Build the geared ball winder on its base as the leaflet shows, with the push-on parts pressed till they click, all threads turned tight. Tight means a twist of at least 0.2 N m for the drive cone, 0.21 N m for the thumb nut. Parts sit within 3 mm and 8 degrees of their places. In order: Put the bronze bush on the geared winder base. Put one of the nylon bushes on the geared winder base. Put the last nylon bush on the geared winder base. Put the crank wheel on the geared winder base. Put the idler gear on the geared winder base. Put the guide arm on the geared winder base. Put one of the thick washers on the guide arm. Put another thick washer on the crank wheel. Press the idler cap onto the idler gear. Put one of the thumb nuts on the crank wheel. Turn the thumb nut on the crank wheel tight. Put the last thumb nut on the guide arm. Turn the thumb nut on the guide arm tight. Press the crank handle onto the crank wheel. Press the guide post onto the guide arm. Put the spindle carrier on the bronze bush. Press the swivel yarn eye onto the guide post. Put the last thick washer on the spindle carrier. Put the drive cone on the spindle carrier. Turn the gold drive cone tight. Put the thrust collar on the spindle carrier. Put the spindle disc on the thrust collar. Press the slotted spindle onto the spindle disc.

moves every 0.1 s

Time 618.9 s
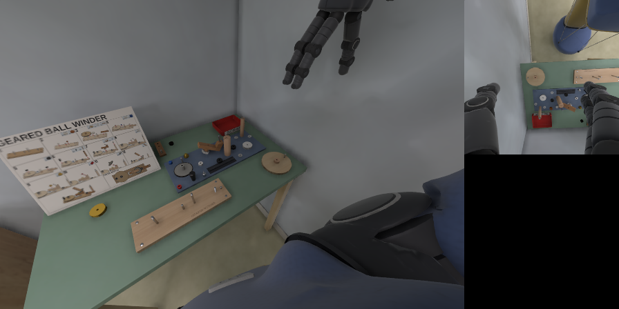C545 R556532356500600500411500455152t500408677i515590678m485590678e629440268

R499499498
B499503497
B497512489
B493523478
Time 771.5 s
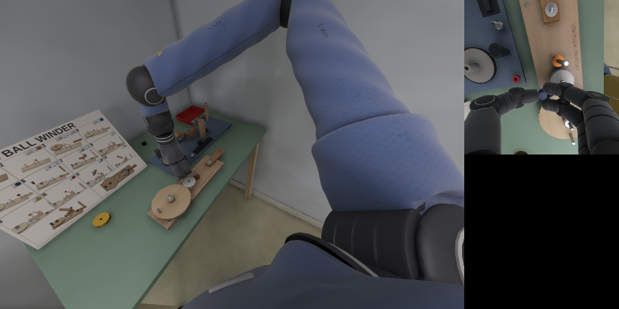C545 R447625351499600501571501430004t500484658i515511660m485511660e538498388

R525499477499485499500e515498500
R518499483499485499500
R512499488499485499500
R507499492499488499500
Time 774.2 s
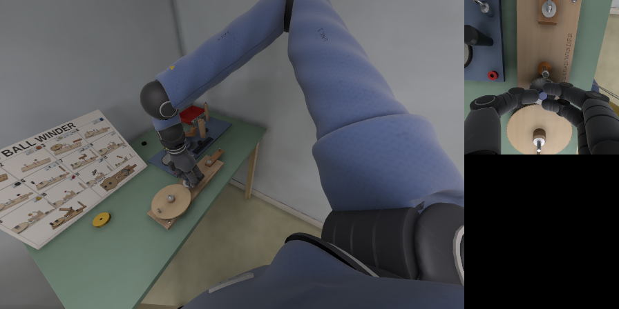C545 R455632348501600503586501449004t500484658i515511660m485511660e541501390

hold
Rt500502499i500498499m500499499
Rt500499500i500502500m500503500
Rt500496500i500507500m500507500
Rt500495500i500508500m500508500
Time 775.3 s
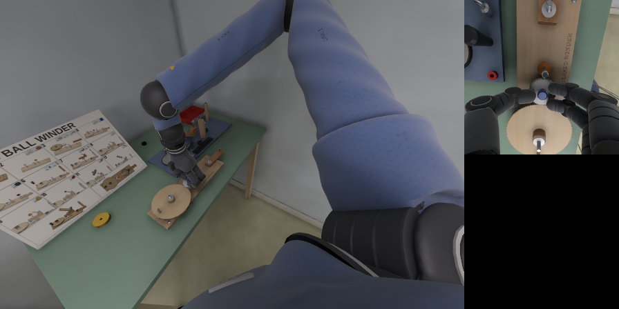C545 R455632348501600503586501449018t500479658i515520660m485520660e541501390

R500493499e505495499
R501487498499500500500e510492498
R507487494498500500500e515494498
R512492491
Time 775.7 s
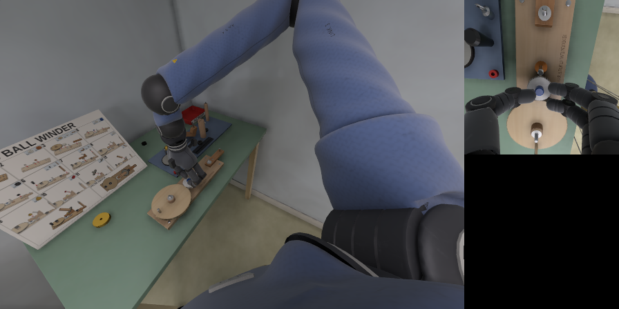C545 R457628346501600501586500449018t500479658i515520660m485519660e544498389

R511499491499500501500
R506504494499500501500
R502505497499500500500
R500503498
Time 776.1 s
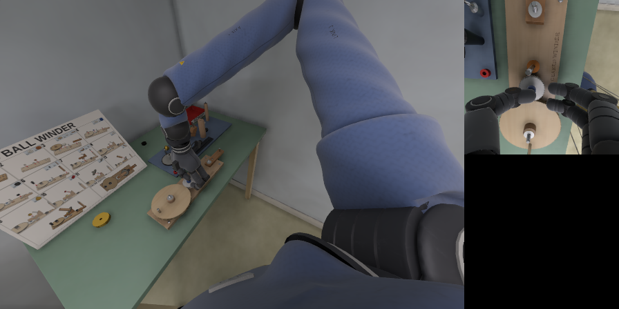C545 R460630345500600500586500449018t500479658i515520660m485519660e547499389

R500502498
R500503499
R500504499
R500504498
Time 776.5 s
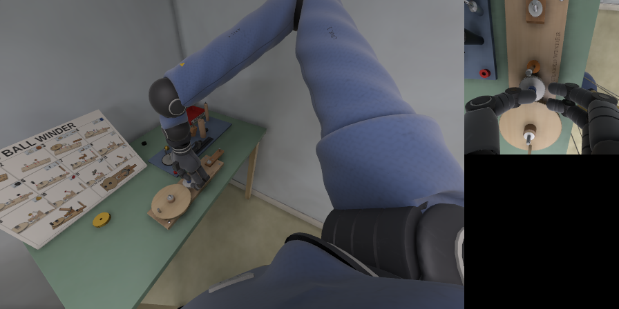C545 R460631345499600500586501449018t500480657i515520660m485519660e547500390

Rt500499502
R501503498
Rt500499503
hold
R501502498t500493504i500504500m500505501
R501496498t500492504i500505500
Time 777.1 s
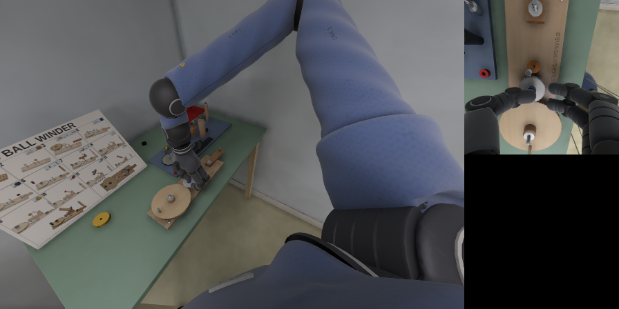C545 R460630345499600501586501449021t500478658i515521660m485521660e547500390

R500488498t500491504m500505500
R499478499t500493502
R499469499t500500499e511481492
R500461501t500502498e515475489
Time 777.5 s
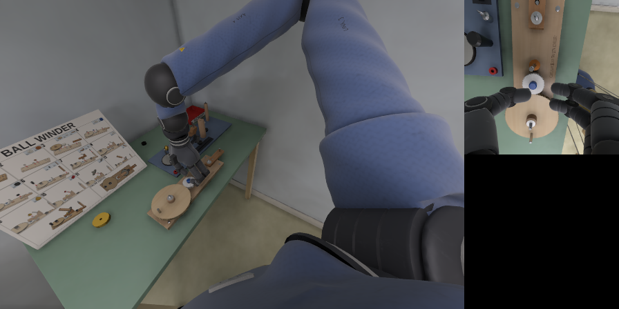C545 R460621345500600500586500449031t500471660i515525660m485525660e550495387

R499456506500499500500t500503498e520475488
R499461524500497500500e525483490
R499470542499494499500e527491494
R499483556499494499500e522500498
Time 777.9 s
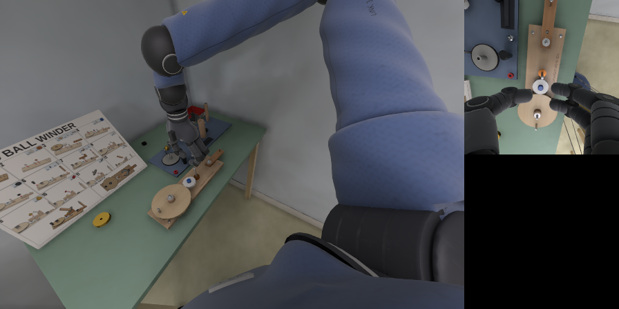C545 R460607355500600500588500453029t500473659i515525660m485525660e559486383

R499494563500494500500e516505501
R499500564501494500500
R500500564502493500500
R500500564502493500500
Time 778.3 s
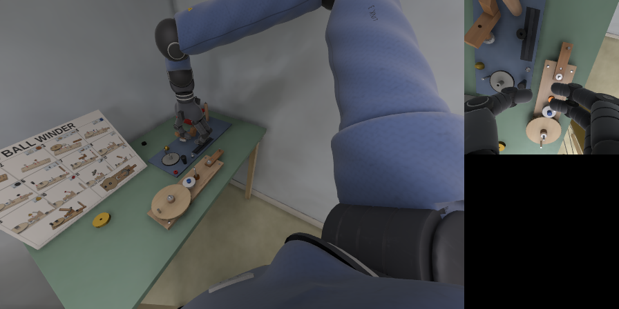C545 R460605385500600499593500463029t500473659i515525660m485525660e564489383

R500500564502494500500e498505503
R500500564502494500500e493503502
R499499564502494500500e490504503
R499500564502494500500e486505504
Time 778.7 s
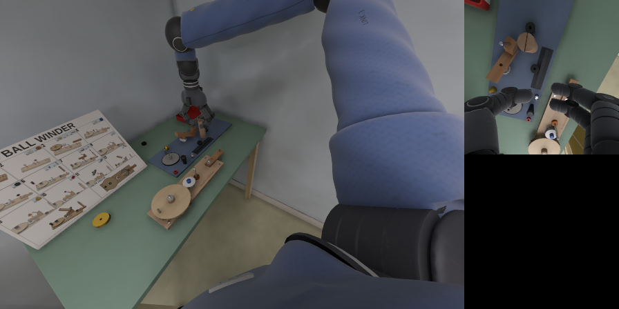C545 R460605412500600498596500472029t500473659i515525660m485525660e562490384

R499500564502494500500
R500502563502493500500
R500507561502493500500
R500522548503495500500
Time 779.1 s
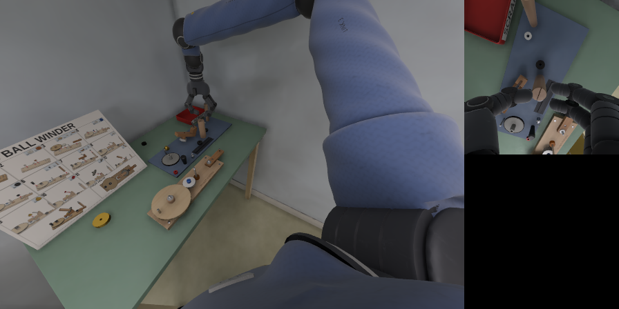C545 R460607436500600498598500480029t500473659i515525660m485525660e554493386

R499536532502496500500
R499543515e488526511
R500540504
R499533497e500527510
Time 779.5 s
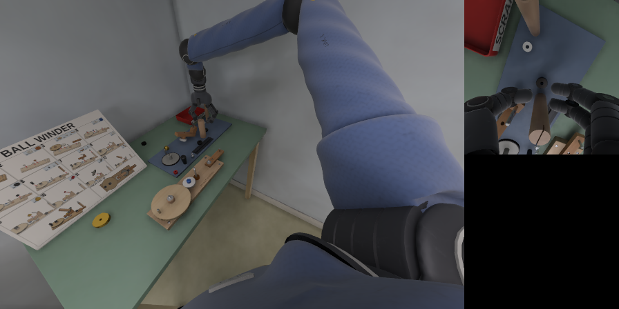C545 R460625445500600499599500484029t500473659i515525660m485525660e549502390

R499526497502500500500e503530511
R500518498e502525509
R500511499e500514505
hold
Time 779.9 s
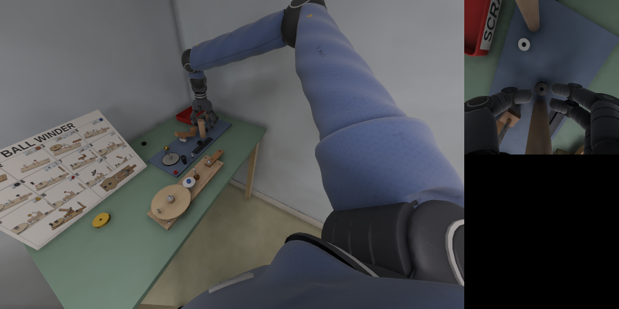C545 R460632445500600500599500484029t500473659i515525660m485525660e550511393

hold
hold
hold
R500499499
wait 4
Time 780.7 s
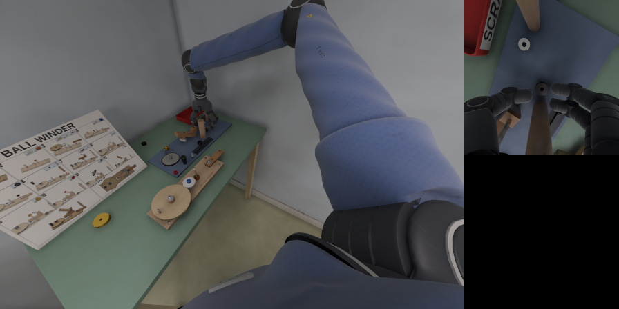C545 R460632445500600500599500484029t500473659i515525660m485525660e551511393

R499504498
R499509498
R499513498
R499513498
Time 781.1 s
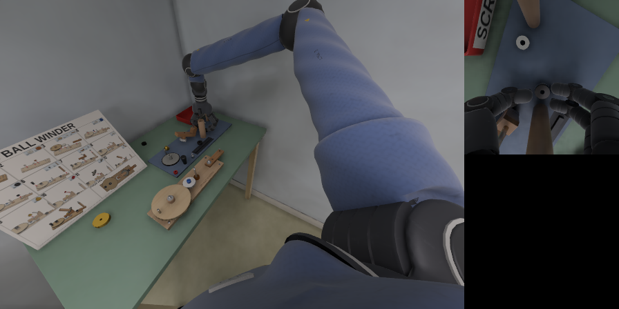C545 R460637445500600500599500484029t500473659i515525660m485525660e550513394

R499511498
R499507499
R500503499
hold
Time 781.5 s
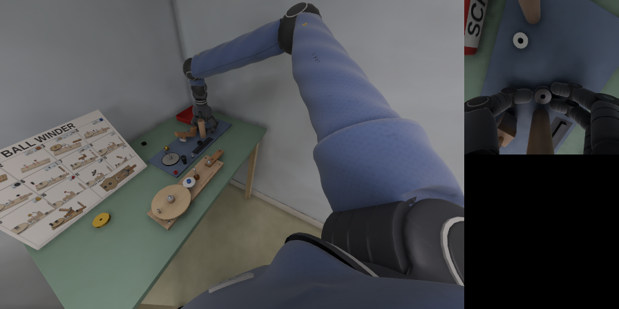C545 R460640445500600500599500484029t500473659i515525660m485525660e550515395

hold
hold
Rt500505500i500495500m500495500
hold
Ri500495500
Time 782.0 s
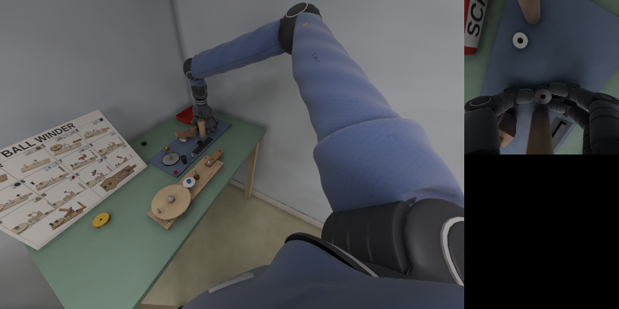C545 R460640445500600500599500484023t500476659i515522660m485522660e550516395

Rt500498500i500500499m500495500
Rt500500499i500498499m500499500
Rt500503498i500496498m500498499
Rt500507497i500495498m500498498
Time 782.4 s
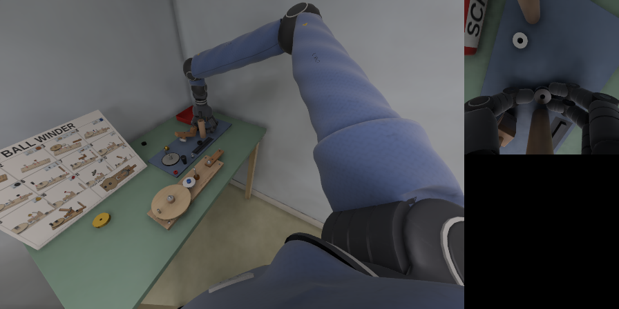C545 R460640445500600500599500484021t500476658i515521660m485519660e550516395

Rt500505498
Rt500505498i500495499m500497499
hold
hold
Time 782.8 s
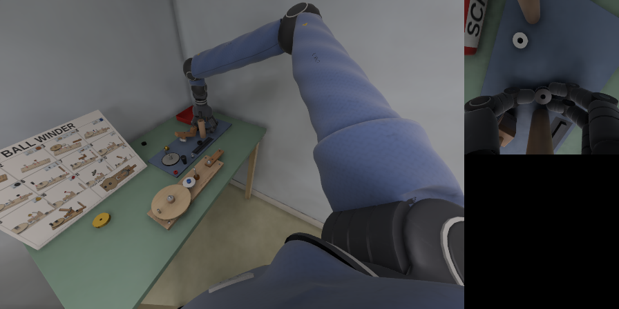C545 R460640445500600500599500484020t500478658i515521660m485519659e550516395

R500492498i500495498
R499484499
R499476499
R499470499
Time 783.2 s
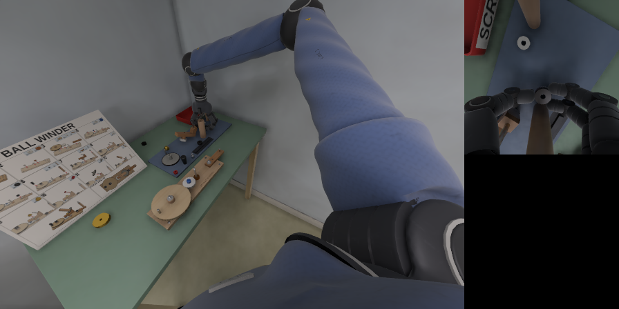C545 R460633445500600500599500484020t500478658i515520660m485519660e550513394

R499462499
R499455498e499478492
R498449494500495500500m500496498e499472489
R498448485499490500500m500497499
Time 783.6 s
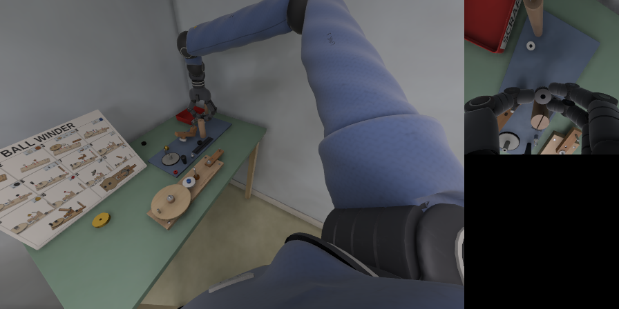C545 R460614443500600500599501488020t500478658i515520660m485519660e552502390

R495461466499483500500t500505498i500494497m500496498
R493479448500477499500
R492495439500474499500t500506497i500493497m500495498
R492502437499474500500
